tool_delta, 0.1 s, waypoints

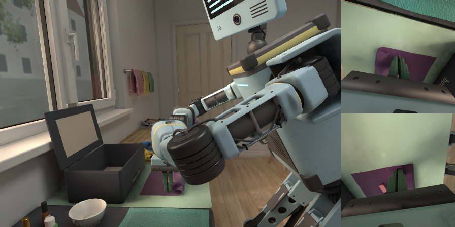R 22 373 898, -2 100 1, 99 2 -12, 4. L -29 373 706, -3 100 1, -99 -3 13, 4. Base. Camera 389, -1 14 99, 100 5 0

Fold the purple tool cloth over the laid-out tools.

R500502500500500500503 L500500500500500500496 B500500500
